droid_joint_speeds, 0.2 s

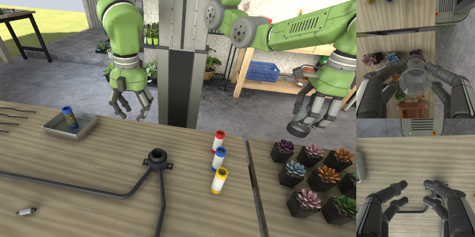R joints -20 -21 79 55 116 151 46, 455 -67 157, -1 -1 -100, -1 100 -1, 30, tips 18 -23 147, 18 23 147, -18 23 146, -18 -23 146. L joints 36 -21 90 46 116 152 74, 407 433 193, 0 0 -100, -99 10 0, 35, tips 19 26 146, 18 -26 146, -18 -25 146, -18 26 146. Torso joints 749. Base. Camera 842 121 477, -77 -10 -63, -17 98 5

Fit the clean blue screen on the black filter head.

[-0.56, 0.77, -0.58, -0.21, 0.03, -0.04, 0.59, 0.76, 0.000, 0.000, 0.000, 0.000, 0.000, 0.000, 0.000, 0.000, 0.000, 0.000, 0.000, 0.000, 0.00, 0.00, 0.00, 0.01, 0.00, 0.00, 0.00, 0.84, 0.000, 0.000, 0.000, 0.000, 0.000, 0.000, 0.000, 0.000, 0.000, 0.000, 0.000, 0.000, 0.002, 0.000, 0.000, 0.00]
